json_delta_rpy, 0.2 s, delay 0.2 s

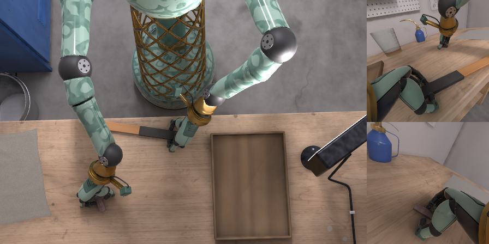R 605 -192 -2, 38 15 -91, 37 -93 0, 15, tips 14 16 90, 15 50 92, 5 37 62. L 431 -1 -1, -9 -51 -86, -99 17 1, 12, tips 14 -22 91, 14 -55 92, 6 -38 52. Camera 566 38 1087, -16 0 -99, 3 100 0

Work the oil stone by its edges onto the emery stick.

{"right": {"position": {"x": 0.0, "y": 0.1, "z": 0.0}, "grip": 0.16, "index": {"index_x": -0.2, "index_y": -1.5, "index_z": 0.0}}, "left": {"position": {"x": 0.0, "y": 0.1, "z": 0.0}, "grip": 0.00}}
